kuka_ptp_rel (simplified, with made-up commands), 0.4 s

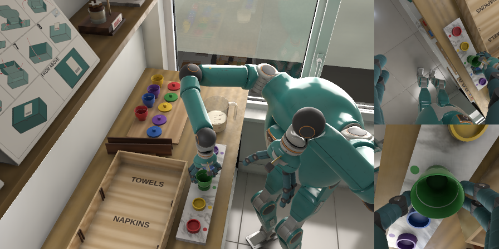R joints 114 49 -91 103 101 -79 92, 457 -82 76, -2 -7 -100, 96 -29 0, 58, tips 0 -38 145, 12 37 147, -12 36 147. L joints 117 74 -46 87 -71 114 -28, 470 248 412, 21 -20 -96, 16 -96 23, 126, tips 0 75 145, 12 -74 147, -12 -74 147. Torso joints 445. Base. Camera 939 663 1170, -36 -65 -67, -86 51 -3

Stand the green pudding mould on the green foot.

R: PTP_REL {A1 0.13, A2 0.05, A3 0.15, A4 -0.04, A5 0.17, A6 -0.21, A7 -0.06}
R: GRIP(59.8)
R: SET_thumb({thumb_x 0.0, thumb_y -12.9, thumb_z 1.7})
R: SET_index({index_x 0.0, index_y 11.2, index_z 1.0})
R: SET_middle({middle_x 0.0, middle_y 11.1, middle_z 1.1})
